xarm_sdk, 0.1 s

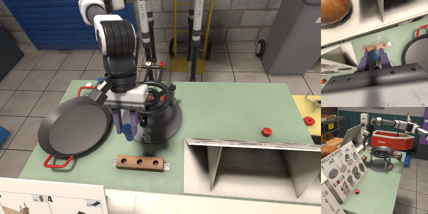R 913 -117 218, 39 -5 -92, -11 -99 1, 28. Base. Camera 1148 4 616, -61 -7 -79, -3 100 -7
arm.set_servo_cartesian([912.7, -116.8, 217.9, 179.2, -22.9, -5.9])
arm.set_gripper_position(219)
base.move(0.0, 0.0, 0.0)

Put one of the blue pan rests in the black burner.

arm.set_servo_cartesian([860.9, -103.2, 216.7, 179.4, -22.6, -5.9])
arm.set_gripper_position(152)
base.move(-0.1, 0.1, 0.0)
